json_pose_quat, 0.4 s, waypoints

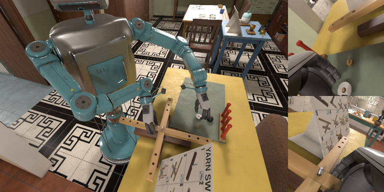R 465 51 83, 29 20 -94, 62 -78 3, 28, tips 15 24 124, 20 67 126, 4 66 126. L 527 328 42, 0 0 -100, -96 29 0, 36, tips 15 -22 125, 21 -73 126, 4 -73 125. Base. Camera 759 -207 678, -60 41 -69, 59 81 -4
{"right": {"position": [0.465, 0.051, 0.083], "rotation": [0.044, -0.928, -0.329, -0.173], "gripper": 0.028, "thumb": [0.015, 0.024, 0.124], "index": [0.020, 0.067, 0.126], "middle": [0.004, 0.066, 0.126]}, "left": {"position": [0.527, 0.328, 0.042], "rotation": [0.001, -0.595, 0.803, 0.000], "gripper": 0.036, "thumb": [0.015, -0.022, 0.125], "index": [0.021, -0.073, 0.126], "middle": [0.004, -0.073, 0.125]}, "base": [0.000, 0.000, 0.000]}

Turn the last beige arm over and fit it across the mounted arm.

{"right": {"position": [0.447, 0.022, 0.114], "rotation": [0.065, -0.921, -0.344, -0.173], "gripper": 0.045, "thumb": [0.015, 0.015, 0.124], "index": [0.020, 0.078, 0.126], "middle": [0.004, 0.078, 0.126]}, "left": {"position": [0.527, 0.328, 0.024], "rotation": [-0.008, -0.595, 0.804, -0.005], "gripper": 0.029, "thumb": [0.015, -0.024, 0.124], "index": [0.021, -0.070, 0.125], "middle": [0.004, -0.070, 0.125]}}
